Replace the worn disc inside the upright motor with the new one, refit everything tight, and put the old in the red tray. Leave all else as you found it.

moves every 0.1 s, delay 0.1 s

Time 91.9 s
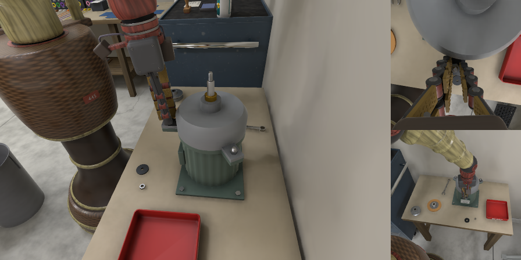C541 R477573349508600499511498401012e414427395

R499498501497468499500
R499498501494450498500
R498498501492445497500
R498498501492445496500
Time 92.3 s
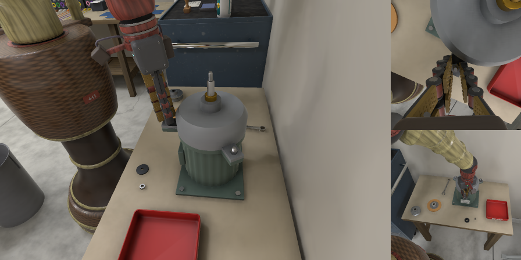C541 R477573349511599499549494413012e413427395

R498498501492444499500
R498498501491443501500
R499498500491442501500
R499498500492442502500
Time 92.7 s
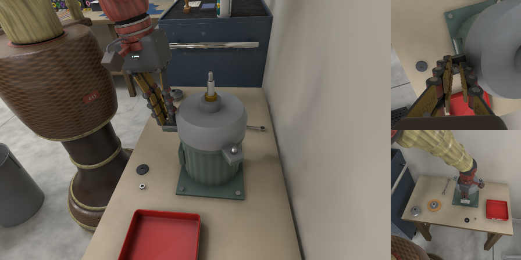C541 R477573349514599498596486476012e411427396

R499499500493443505500
R499499500494451506500
R499499500497472504500
hold
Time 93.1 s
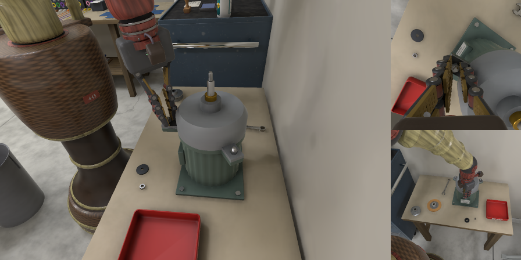C541 R477573349509600499585493553012e413428396

hold
R498499499500500499510
R498499499500500500508
Re495511504
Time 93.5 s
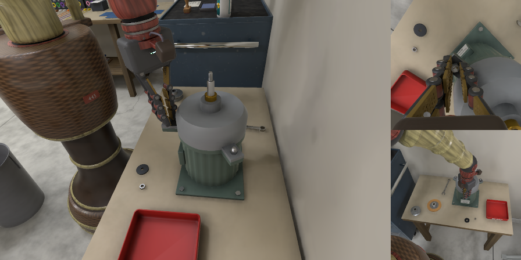C541 R477573349509600499580493559012e413429396

Re495511505
hold
hold
R499499500500502500500
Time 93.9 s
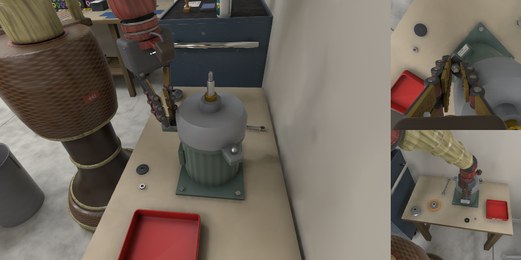C541 R477573349508600499580494559018e412430397

R499496501501519499500
R499492501503541499500
R498491500505554499500
R498494499505557499500
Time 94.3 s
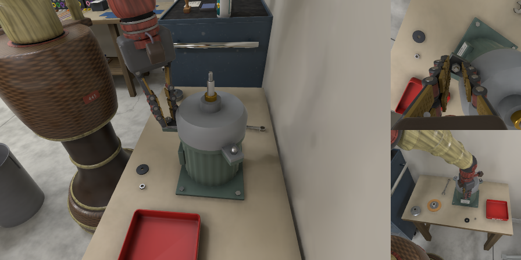C541 R477572349509600499593492535020e411430397

R498497499505558499500
R498499500505558499500
R500499497505558499500
R500499498506558499500
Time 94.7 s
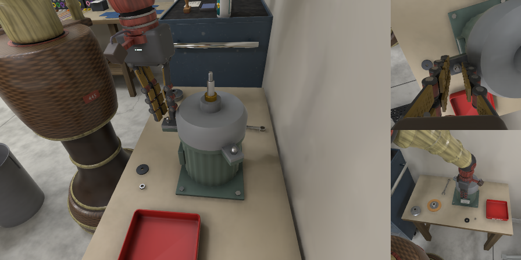C541 R477571350509600498589492454020e411428397

R501501499506558499500
R500504501505557499490
R499505501503539499500
R499501500501517499500
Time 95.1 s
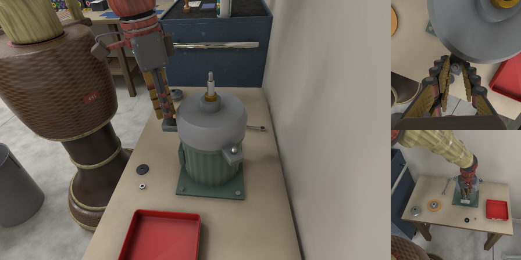C541 R477573349508600499518497402020e413429396

hold
hold
hold
R499499501500500500496
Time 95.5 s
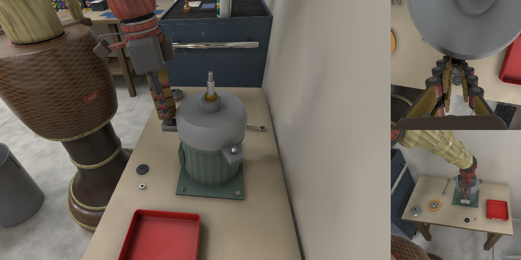C541 R477573349509600498511498401013e413429396

hold
R499499501500498500500
R499498501498481500500
R499498501496459499500
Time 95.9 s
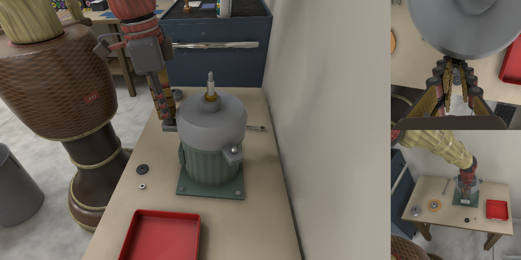C541 R477573349509600498511497401012e413429396

R498498501494447497500
R498498501492445496500
R498498501491444497500
R498498501491443500500
